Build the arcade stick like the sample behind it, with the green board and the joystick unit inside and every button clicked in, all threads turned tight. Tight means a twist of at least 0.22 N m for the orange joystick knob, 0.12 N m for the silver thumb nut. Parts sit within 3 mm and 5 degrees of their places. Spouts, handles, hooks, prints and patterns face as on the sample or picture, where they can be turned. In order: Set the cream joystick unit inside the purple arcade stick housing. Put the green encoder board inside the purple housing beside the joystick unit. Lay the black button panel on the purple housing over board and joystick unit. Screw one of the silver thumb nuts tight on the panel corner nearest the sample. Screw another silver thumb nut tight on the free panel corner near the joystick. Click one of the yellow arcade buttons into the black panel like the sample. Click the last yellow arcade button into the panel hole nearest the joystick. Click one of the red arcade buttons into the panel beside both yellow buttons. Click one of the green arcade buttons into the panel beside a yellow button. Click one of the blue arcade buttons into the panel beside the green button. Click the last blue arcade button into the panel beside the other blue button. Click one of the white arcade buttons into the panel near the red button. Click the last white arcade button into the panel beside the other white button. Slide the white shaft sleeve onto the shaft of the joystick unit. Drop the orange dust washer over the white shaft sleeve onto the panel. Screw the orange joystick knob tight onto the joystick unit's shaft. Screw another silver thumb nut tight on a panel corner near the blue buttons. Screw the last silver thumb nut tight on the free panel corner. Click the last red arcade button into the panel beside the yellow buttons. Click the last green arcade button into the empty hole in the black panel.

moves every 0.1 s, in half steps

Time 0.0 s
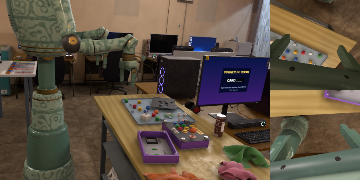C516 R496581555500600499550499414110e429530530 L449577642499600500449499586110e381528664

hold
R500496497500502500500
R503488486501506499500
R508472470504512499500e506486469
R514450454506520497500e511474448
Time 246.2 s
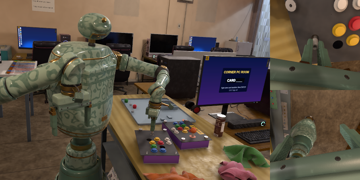C516 R453593432500600500427500432110e386567430 L536640540500600501476500403012e549574609

L500510500
L499512501
L499512501
L500510500
L499508499
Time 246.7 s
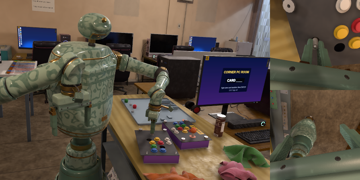C516 R453593432500600500427500432110e386567430 L536643540500600501476501403012e549576609

L499510499
L500508500
hold
hold
L499500501500500500510
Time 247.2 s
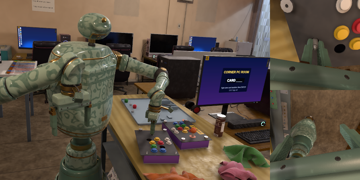C516 R453593432500600500427500432110e386567430 L536644540500600500476500403012e549577609

L499496501
L500476500
L501450501500498500500
L503426503500490500500
L510418513500480500522
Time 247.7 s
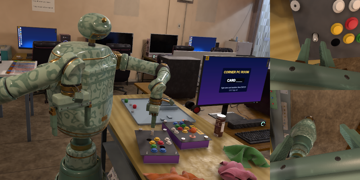C516 R453593432500600500427500432110e386567430 L537632540500600500481500402038e550570610

L530434540500472500500
L552458569500466500500
L563476583501464501500
L567488588501462501500
L566496586500460500500
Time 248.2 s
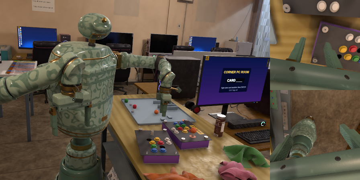C516 R453593432500600500427500432110e386567430 L552623560500600500515500401044e548561630

L566500586500458500500
L567500588501458499500
L567500588501458499500
L566500586501458499500
L566500586501456501500
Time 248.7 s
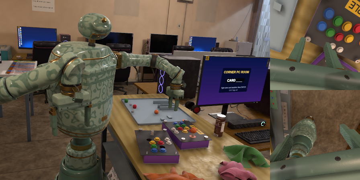C516 R453593432500600500427500432110e386567430 L570623585500600500554500416044e540560648

L566498586500456500500
L567498588501458499500
L567500588501458499500
L566502586501460499500
L566506586501460499500
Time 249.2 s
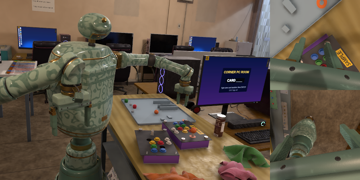C516 R453593432500600500427500432110e386567430 L589624610500600500583500444044e535560656

L565514582501462499500
L555538569501464499500
L541564552501466499500e510516485
L523584527501472499500e510522482
L507590507500478497500
